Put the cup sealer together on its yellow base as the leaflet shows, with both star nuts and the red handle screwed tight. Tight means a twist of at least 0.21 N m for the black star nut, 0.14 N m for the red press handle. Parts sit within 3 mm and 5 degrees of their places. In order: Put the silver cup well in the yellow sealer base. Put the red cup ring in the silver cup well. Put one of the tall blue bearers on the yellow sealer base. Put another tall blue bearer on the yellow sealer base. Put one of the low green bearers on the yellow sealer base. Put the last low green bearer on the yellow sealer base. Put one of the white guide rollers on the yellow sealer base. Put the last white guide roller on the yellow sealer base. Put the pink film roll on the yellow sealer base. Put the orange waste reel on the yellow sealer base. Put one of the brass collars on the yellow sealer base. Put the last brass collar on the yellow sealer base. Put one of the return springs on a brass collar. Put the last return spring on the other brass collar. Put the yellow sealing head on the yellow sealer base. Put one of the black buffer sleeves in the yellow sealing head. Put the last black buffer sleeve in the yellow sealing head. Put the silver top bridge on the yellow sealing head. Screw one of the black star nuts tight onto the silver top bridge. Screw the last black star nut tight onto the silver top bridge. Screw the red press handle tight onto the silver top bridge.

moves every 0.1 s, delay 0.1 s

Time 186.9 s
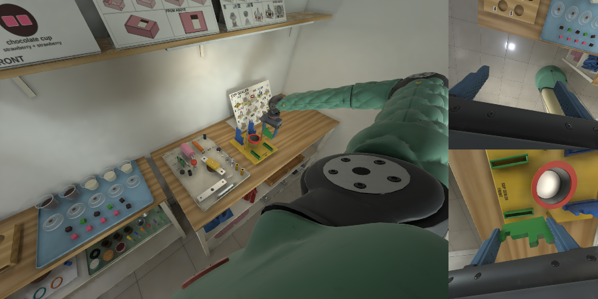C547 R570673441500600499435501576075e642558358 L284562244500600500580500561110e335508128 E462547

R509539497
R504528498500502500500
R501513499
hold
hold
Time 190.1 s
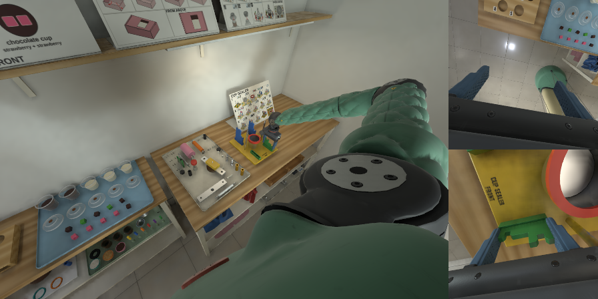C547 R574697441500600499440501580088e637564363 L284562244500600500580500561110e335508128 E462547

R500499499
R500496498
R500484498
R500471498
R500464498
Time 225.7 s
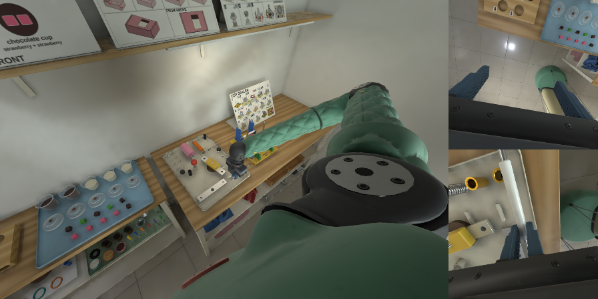C547 R515687374497600503563504422013e626570372 L284562244500600500580500561110e336508128 E462547

R535491542502501501500
R534491541502501501500
R534491542503501501500
R532492541503500502500
R531491543502500502500
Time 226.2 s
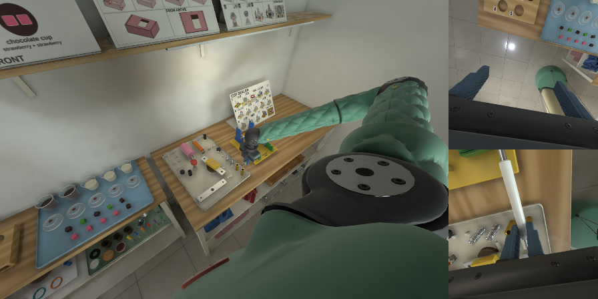C547 R531683394495600507562508422013e637563363 L284562244500600500580500561110e336508128 E462547

R530491545502501501500
R528491546502501501500
R526492547502501501500
R523495546502501501500
R519500543502501501500
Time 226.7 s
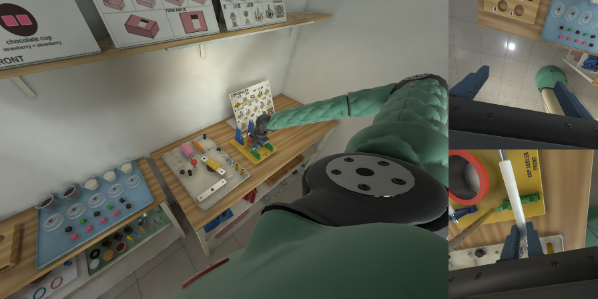C547 R546679420493599510560512421013e642559358 L284562244500600500580500561110e335508128 E462547

R513508532
R507513518
R503509507501500500500
hold
hold
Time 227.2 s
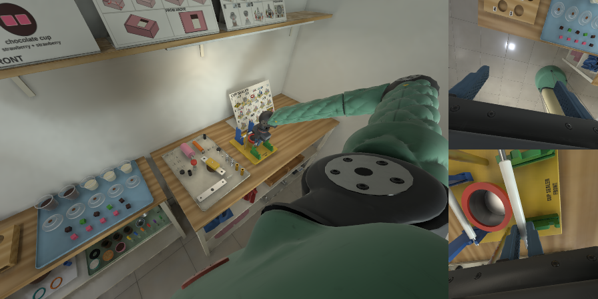C547 R550684430492599511560514421013e640561360 L284562244500600500580500561110e336508127 E462547

hold
hold
R500499499
hold
R499499498
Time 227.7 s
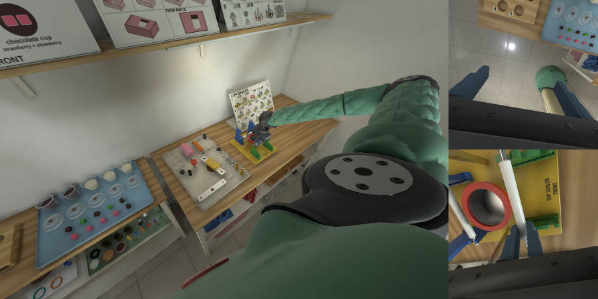C547 R550683430492599511560514421013e640561360 L284562244500600500580500561110e335508128 E462547

hold
hold
hold
R501501500e494501507
R501504500
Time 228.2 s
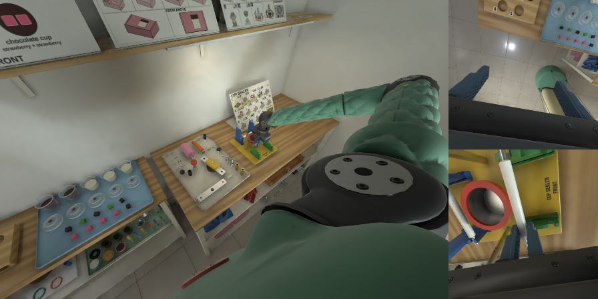C547 R550684430492599511560514421013e640561360 L284562244500600500580500561110e335508128 E462547

R500506500
R501510498
R500509499
R500508500
R501504499
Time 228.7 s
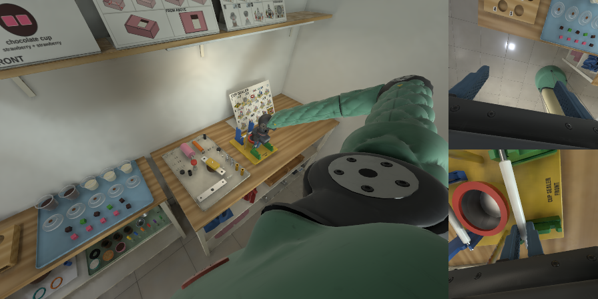C547 R550689430492599511560514421013e638561362 L284562244500600500580500561110e335508128 E462547

hold
hold
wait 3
R500499500500500500510
hold
R501499499
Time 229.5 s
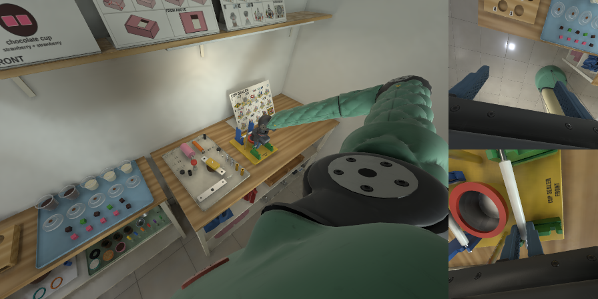C547 R550690430492599511560514421013e638562362 L284562244500600500580500561110e335508128 E462547

hold
hold
hold
hold
hold
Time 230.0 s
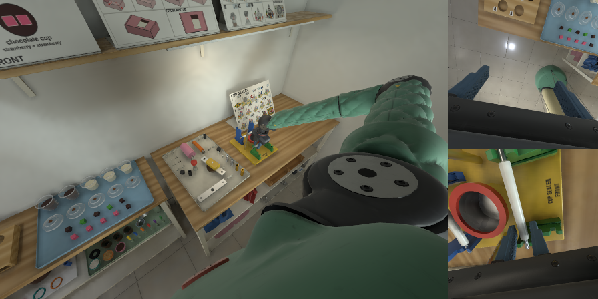C547 R550690430492599511560514421023e638562362 L284562244500600500580500561110e335508128 E462547

R500490499
R501475497
R496466492500504500500
R485466484499510500500
R475477478499515499500
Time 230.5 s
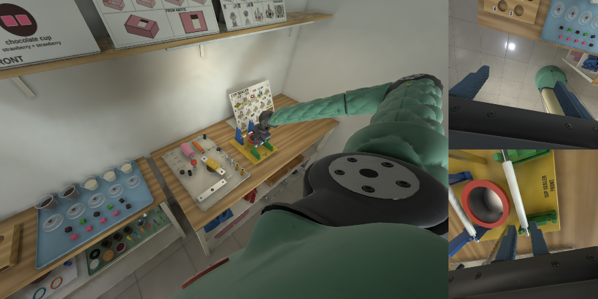C547 R549680428492599511556514419023e641559359 L284562244500600500580500561110e335508127 E462547

R470492476499518499500
R465502479498519499500
R461505484498519500500
R456504488498519500500e467512529
R455504491498519500500
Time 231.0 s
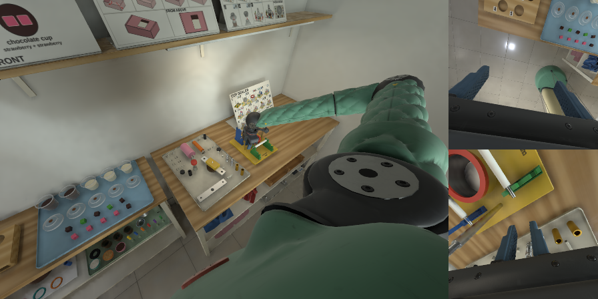C547 R528678417498600510523510403023e632563368 L284562244500600500580500561110e336508128 E462547

R454503494498519500500
R453504494498519500500
R450504496499520500500
R450504498499520500500
R450504500498519500500
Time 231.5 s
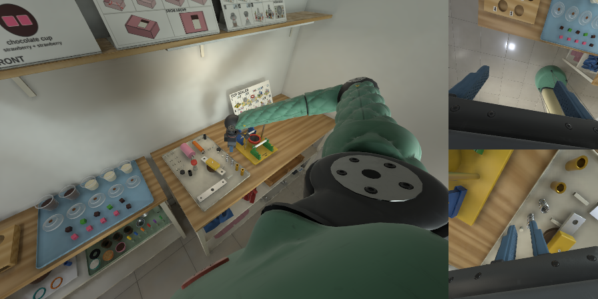C547 R505681415501600507491507401023e617570379 L284562244500600500580500561110e336509127 E462547

R447504502498519501500e448517525
R446504505499519501500e445515524
R445503506499519501500
R446503507499518501500
R447504509499517501500
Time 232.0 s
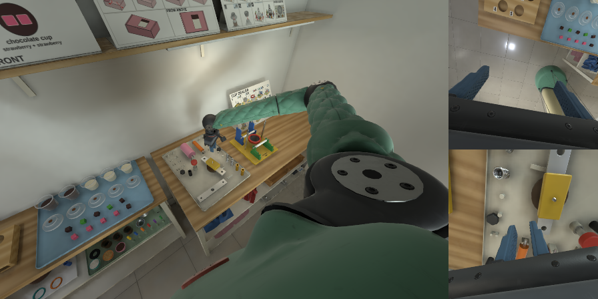C547 R477683417502600503457504410023e593578390 L284562244500600500580500561110e336509127 E462547

R446504511499517501500
R445503514499517501500
R448503515499516501500e442512509
R449502516500515502500
R456501515500512502500
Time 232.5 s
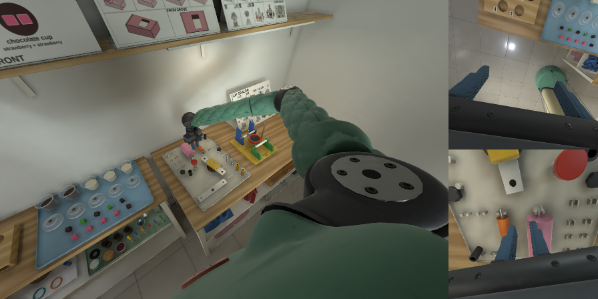C547 R448686424501600500432501427023e566585396 L284562243500600500580500561110e337509127 E462547

R466501511500510501500
R479500508500506501500
R492500503
hold
R502499499501500500500
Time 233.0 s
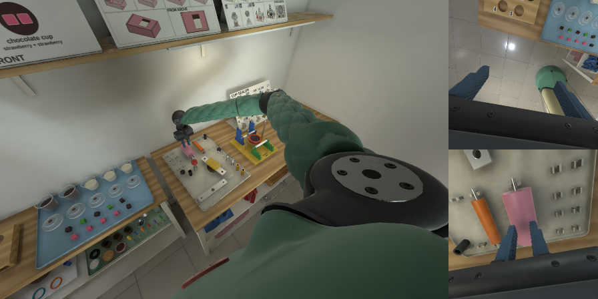C547 R435687429500600500424500435023e552588397 L285562243500600500580500561110e337509126 E462547

hold
R501498500500500500500
R501499500500500500540
R501499500500500500540
R501499499500500500540
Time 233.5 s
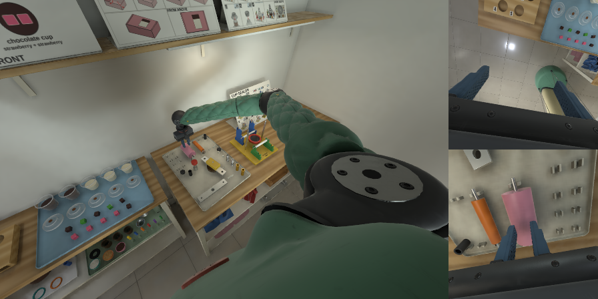C547 R435687429500600500423500436035e551588397 L285562243500600500580500561110e337509127 E462547

R502498500500500500526
hold
hold
R501505499
R501515500
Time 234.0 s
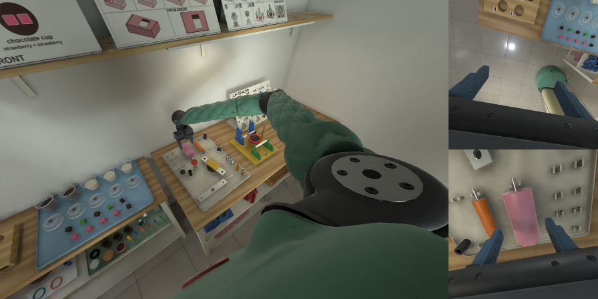C547 R435687429500600500423500436072e551588397 L285562243500600500580500561110e337509126 E462547

R501524500
R502526501
R502522500
R502518499
R501511499
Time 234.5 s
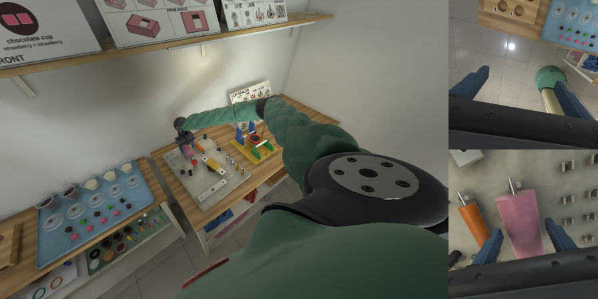C547 R436699429501600500423500436072e548594395 L285562243500600500580500561110e337509126 E462547

hold
hold
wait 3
R503499500
hold
hold
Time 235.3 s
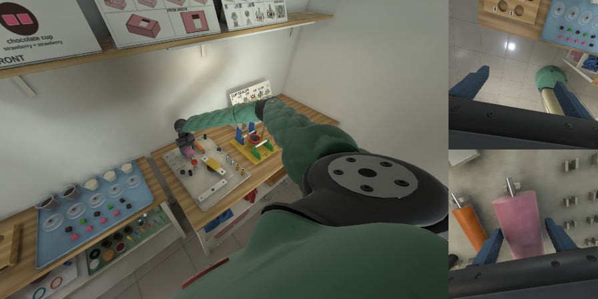C547 R436701429500600500423500436072e548595395 L285562243500600500580500561110e337509127 E462547

hold
R501499500500500501460
R501499500500500501460
R501499500500500500460
R501498500500500500460
R501498500500500500490
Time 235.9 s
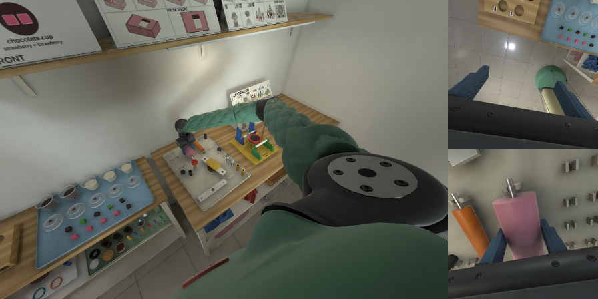C547 R436701429500600500423500436054e548595395 L285562243500600500580500561110e337509127 E462547

R501498500500500500490
R501498499500500500490
hold
R503491500500499500500
R505478502
R513469510500494500500
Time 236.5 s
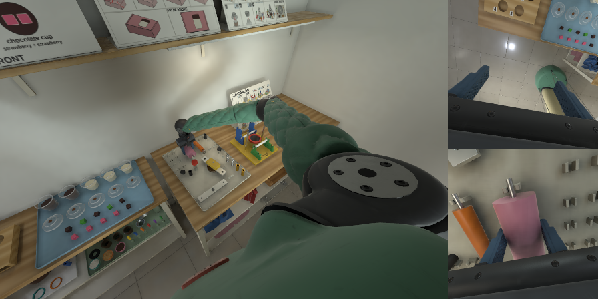C547 R436700429500600500424500435054e549595395 L285562243500600500580500561110e337509126 E462547

R525468521500487500500
R536472529500481500500e519482504
R543476530500478500500
R545477529500478500500
R547478526500478500500
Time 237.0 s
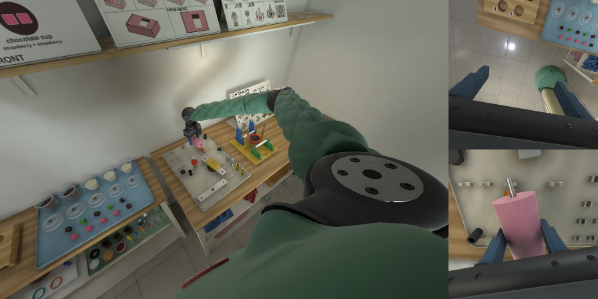C547 R450686440500600501443501418054e561585397 L285562243500600500580500561110e337509126 E462547

R548478524500478500500
R551478523500478499500
R550479521500478500500
R549479520500478500500e526487495
R551479520500478500500e525486495
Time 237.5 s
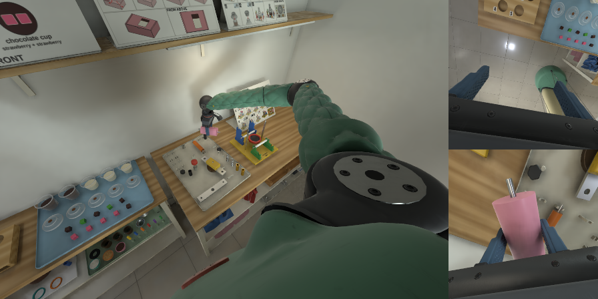C547 R474675452500600501480501402054e580577394 L284562243500600500580500560110e337509126 E462547

R551478520500478500500
R551480518499478500500
R551479517500479500500
R551479516500479500500
R553479515500479500500
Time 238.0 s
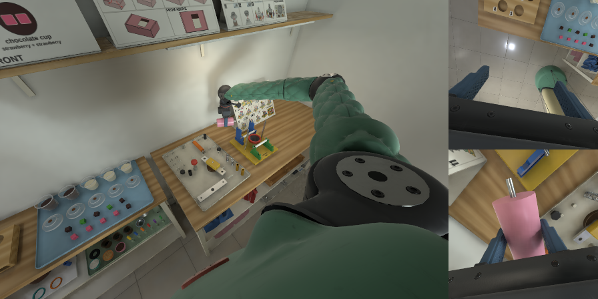C547 R501665462500600500520500402054e598570389 L284562243500600500580500561110e336509126 E462547

R553482512500479500500
R554487508500479500500
R547503505500482499500e516496491
R537525503500487499500e504503497
R521536501500492500500
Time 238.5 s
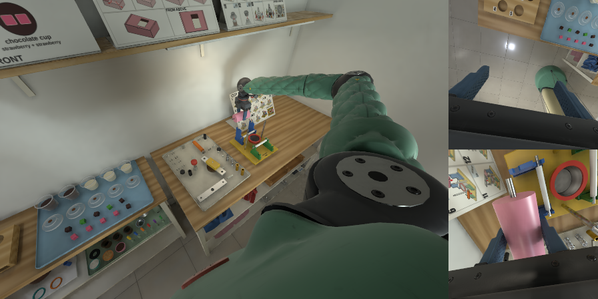C547 R528660469500600500554500416054e613565382 L284562243500600500580500561110e336509127 E462547

R510534500
R502521500
R501508499
hold
hold
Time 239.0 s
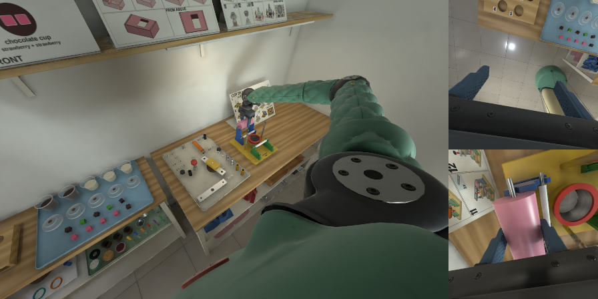C547 R534675469500600500560500420054e612569381 L284562243500600500580500561110e336509126 E462547

hold
hold
R499498499
R498498499
hold
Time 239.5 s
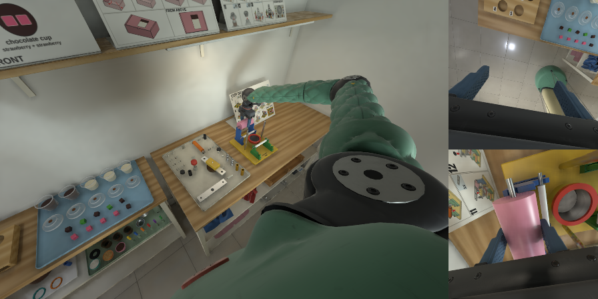C547 R533674469499600500560500420054e612569382 L284562244500600500580500561110e336509127 E462547

hold
hold
R500500498
R500503499
R500507499
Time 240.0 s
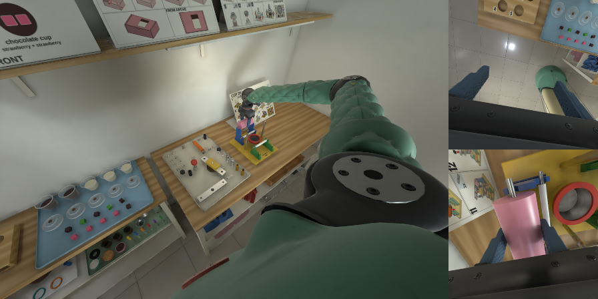C547 R533675469499600500560500420054e611570382 L284562243500600500580500561110e336509127 E462547

R500508499
R500509499
R500507499
R500503499
R500499499
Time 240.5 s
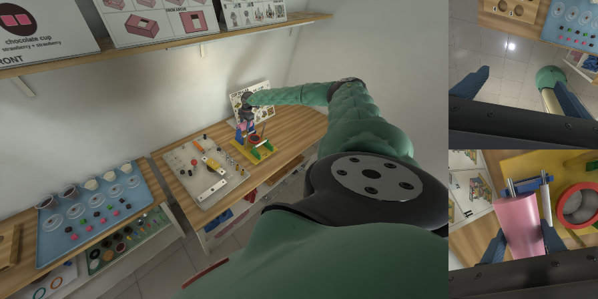C547 R533680469500600500560500420054e610572382 L284562243500600500580500561110e336509127 E462547

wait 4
R501497499
hold
hold
hold
R501498498500500500513
hold
R500498499
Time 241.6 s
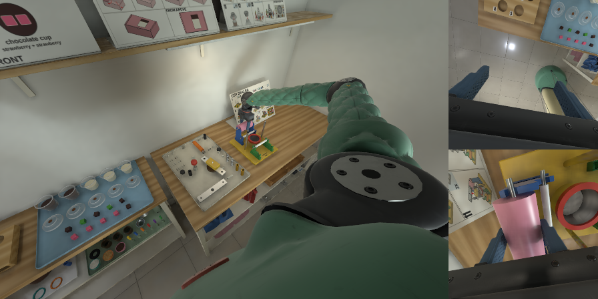C547 R533680469500600500560500420054e610572382 L284562243500600500580500561110e336509127 E462547

hold
R500492499
R501480499
R500468499
R500464498500501500500
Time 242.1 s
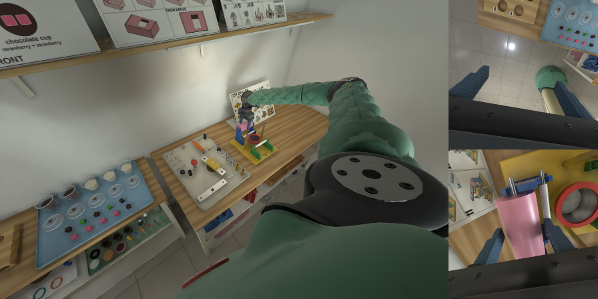C547 R533676469499600500560500420067e611570382 L284562244500600500580500561110e336509127 E462547

R490468495500506500500
R473477490500514500500
R458490486500521500500e478500513
R452504484500525500500
R452512484500526500500
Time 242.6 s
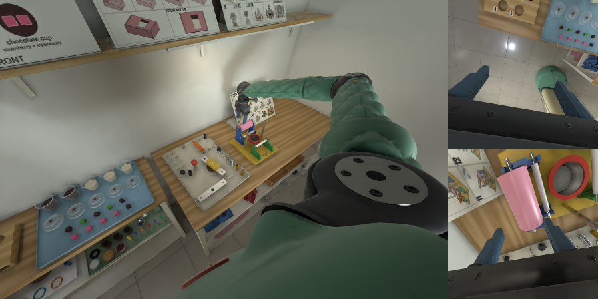C547 R522664466499600500544501410067e610567383 L284562244500600500580500561110e335509127 E462547

R452515483499525500500
R453515483500525500500
R454515482500526500500
R453515482500526500500
R452514483500526500500e459513513
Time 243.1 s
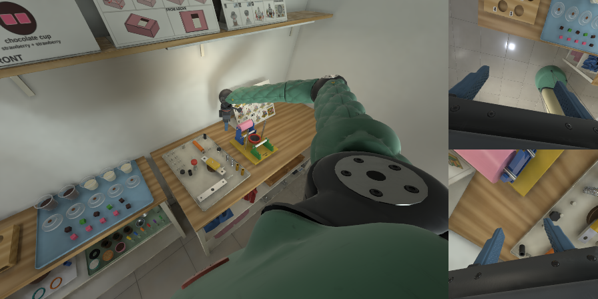C547 R497671457500600500498500400067e596572389 L284562243500600500580500561110e336509126 E462547

R451515483500526500500
R453515484500525500500
R453515483500525501500
R453514483501526501500
R454516483501525500500
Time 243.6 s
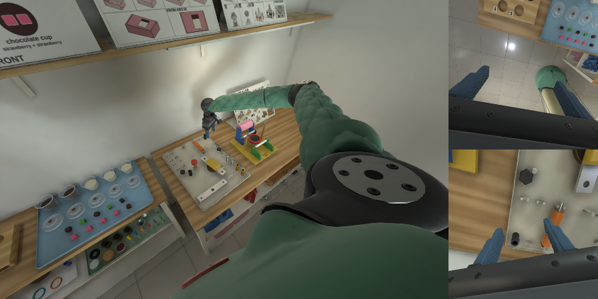C547 R471680449500600500453500412067e578580395 L284562243500600500580500561110e337509127 E462547

R457519485500523500500
R467521488500518500500e460517502
R480522492500511501500e469515501
R492516497500505501500
R499508499
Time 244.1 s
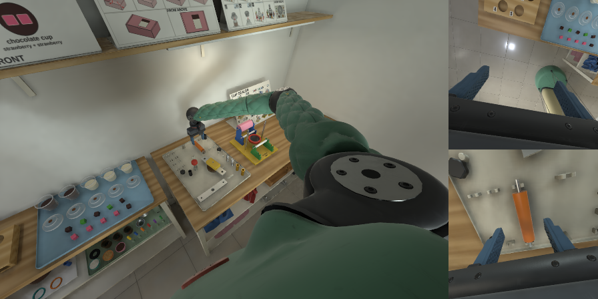C547 R452692442500600500424500435067e560588396 L285562243500600500580500561110e337509126 E462547

R501500500
hold
hold
hold
hold
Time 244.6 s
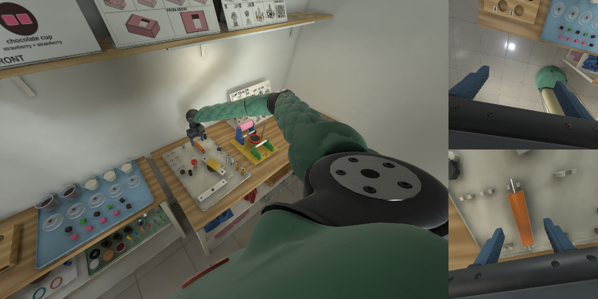C547 R451693442500600500424500435067e559589396 L285562243500600500580500561110e337509126 E462547

R502500500
hold
hold
R502498500
hold
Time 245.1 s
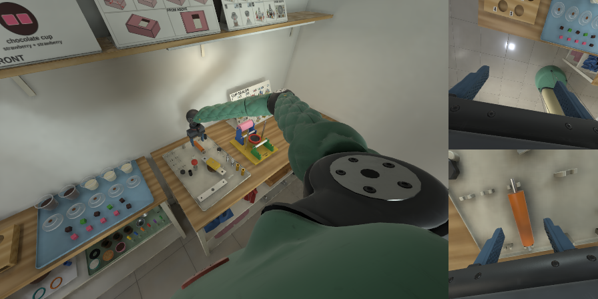C547 R451694442500600500424500435067e560589396 L285562243500600500580500561110e337509126 E462547

R501501500500500500476
R501512500
R502522500
R502524500
R502518501
